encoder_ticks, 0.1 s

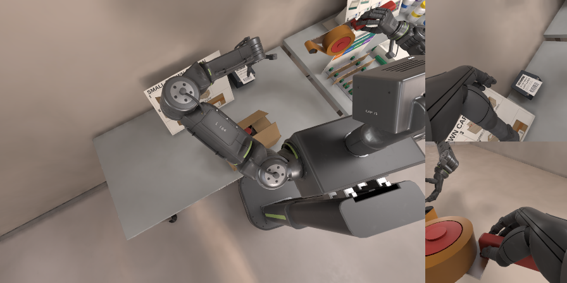R joints -7 71 11 99 -6 48 65, 501 -347 430, 72 60 -35, 2 49 87, 16, tips 17 23 104, 21 52 106, 3 51 105, -10 50 102, -23 49 91. L joints 122 40 -117 117 73 -60 73, 516 104 372, 0 0 -100, -98 17 0, 81, tips 13 11 103, 18 -87 105, 3 -89 105, -11 -90 102, -23 -88 86. Torso joints 810. Base. Camera 0 349 1061, 33 -2 -95, -29 -96 -8
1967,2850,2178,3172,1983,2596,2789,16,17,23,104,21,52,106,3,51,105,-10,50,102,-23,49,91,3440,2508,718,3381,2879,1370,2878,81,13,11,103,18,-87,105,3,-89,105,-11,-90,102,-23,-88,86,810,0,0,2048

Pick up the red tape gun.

1978,2851,2172,3161,1983,2614,2784,0,18,60,85,17,30,95,4,43,101,-9,45,100,-23,48,91,3440,2509,718,3382,2878,1370,2878,81,13,11,103,18,-89,105,3,-89,105,-11,-90,102,-23,-88,86,810,0,0,2048
